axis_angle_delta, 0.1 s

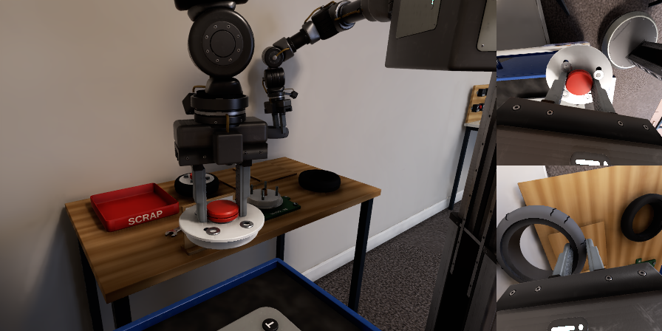R 393 -585 1000, -16 6 -99, -73 66 15, 25. L 435 305 1067, 0 -1 -100, -89 -45 0, 44. Base. Camera 346 689 1255, 13 -94 -30, -99 -14 1

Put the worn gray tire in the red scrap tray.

right position: 0.9 -0.6 0.0; rotation: -0.19 -0.68 0.71 1.7; gripper: 0.0
left position: 0.3 -0.3 0.0; rotation: 0.69 0.72 -0.04 0.2; gripper: 3.4
base: 0.0 0.0 0.0
